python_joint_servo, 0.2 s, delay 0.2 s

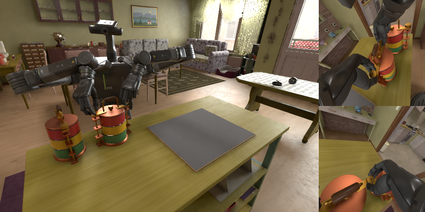R joints 110 37 -73 117 66 -107 105, 506 -128 185, 10 18 -98, 87 -50 0, 19, tips 15 30 124, 24 64 125, 6 64 125, -10 42 56, -22 42 51. L joints 132 38 -100 117 95 -55 55, 449 17 185, -11 -18 -98, -85 53 0, 19, tips 15 -29 124, 24 -63 125, 6 -64 125, -10 -43 56, -22 -42 51. Torso joints 168. Base. Camera 1186 -70 508, -85 30 -43, 33 94 1
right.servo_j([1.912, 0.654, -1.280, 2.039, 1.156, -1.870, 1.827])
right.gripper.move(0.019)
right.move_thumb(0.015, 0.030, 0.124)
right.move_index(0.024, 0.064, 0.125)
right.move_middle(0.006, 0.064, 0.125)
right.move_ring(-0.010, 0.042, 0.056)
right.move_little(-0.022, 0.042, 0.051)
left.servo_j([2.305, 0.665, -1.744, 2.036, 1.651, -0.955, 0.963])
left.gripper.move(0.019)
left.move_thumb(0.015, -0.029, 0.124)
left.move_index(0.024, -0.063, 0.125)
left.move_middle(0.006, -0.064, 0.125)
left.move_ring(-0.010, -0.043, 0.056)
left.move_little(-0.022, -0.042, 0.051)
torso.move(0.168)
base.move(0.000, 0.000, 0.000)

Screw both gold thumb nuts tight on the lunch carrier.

right.servo_j([1.918, 0.661, -1.287, 2.040, 1.162, -1.860, 1.822])
right.gripper.move(0.004)
right.move_thumb(0.017, 0.049, 0.118)
right.move_index(0.022, 0.053, 0.122)
right.move_middle(0.006, 0.055, 0.121)
right.move_ring(-0.010, 0.044, 0.055)
right.move_little(-0.021, 0.041, 0.052)
left.servo_j([2.304, 0.665, -1.746, 2.035, 1.650, -0.956, 0.968])
left.gripper.move(0.004)
left.move_thumb(0.014, -0.042, 0.120)
left.move_index(0.023, -0.056, 0.123)
left.move_middle(0.007, -0.058, 0.123)
left.move_little(-0.021, -0.041, 0.051)
